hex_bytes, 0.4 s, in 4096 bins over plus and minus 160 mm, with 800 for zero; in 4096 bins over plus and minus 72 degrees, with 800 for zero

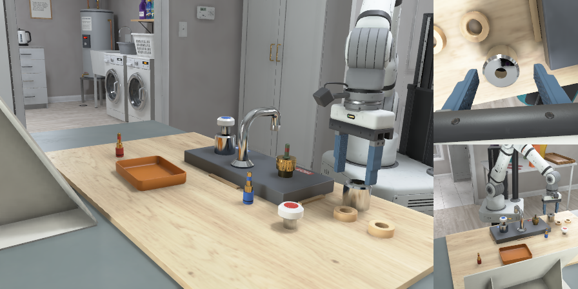R 265 238 730, 1 100 0, -45 0 89, 68. Camera 1117, 1 26 97, 100 -3 0

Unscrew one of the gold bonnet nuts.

999AA06C27FC8019C27CB
